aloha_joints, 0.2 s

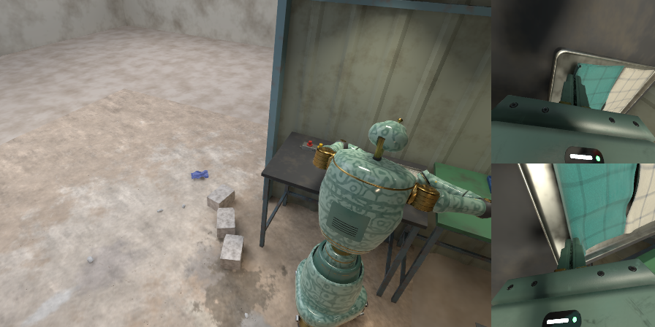R joints 83 56 -88 125 -152 88 -56, 485 -211 29, 36 7 -93, 91 21 37, 2. L joints 86 8 -93 108 93 -121 63, 446 -20 29, 37 7 -93, 90 20 38, 2. Torso joints 243. Base. Camera -1156 -164 1206, 65 47 -60, 61 -80 2
[1.495, 0.134, -1.628, 1.883, 1.628, -2.106, 1.100, 0.02, 1.448, 0.973, -1.536, 2.179, -2.648, 1.540, -0.975, 0.02, 0.243, 0.000, 0.000, 0.000]

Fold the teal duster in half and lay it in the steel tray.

[1.498, 0.133, -1.633, 1.881, 1.635, -2.113, 1.109, 0.00, 1.449, 0.973, -1.541, 2.178, -2.659, 1.547, -0.972, 0.00, 0.243, 0.000, 0.000, 0.000]
